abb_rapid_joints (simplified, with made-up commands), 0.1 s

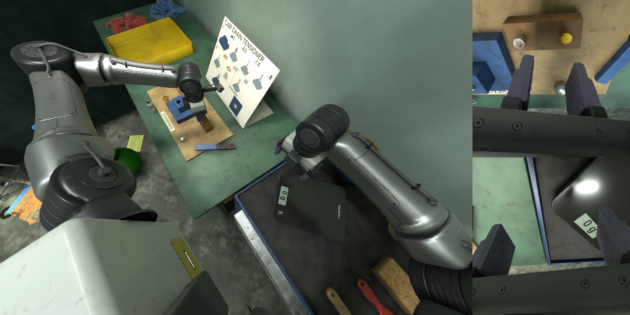R joints 85 6 -84 98 86 -96 91, 442 79 200, 0 0 -100, 0 -100 0, 94. L joints 37 90 -53 121 80 -78 12, 351 478 107, -1 5 -100, -35 -94 -4, 38. Torso joints 372. Base. Camera 197 46 638, 25 31 -92, 78 -63 0
T_ROB_R: MoveAbsJ [85.2,6.5,-84.1,97.6,85.9,-96.0,90.7], v10, fine, tool0;
T_ROB_R: g_MoveTo 94.0;
T_ROB_L: MoveAbsJ [37.2,90.4,-53.5,120.9,79.7,-77.7,11.9], v10, fine, tool0;
T_ROB_L: g_MoveTo 38.0;
Set_torso [372.3];
Set_base [0.0,0.0,0.0];

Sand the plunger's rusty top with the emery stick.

T_ROB_L: MoveAbsJ [35.7,86.4,-54.4,129.1,71.9,-81.6,17.6], v400, fine, tool0;
T_ROB_L: g_MoveTo 41.1;
Set_base [0.0,0.2,0.0];
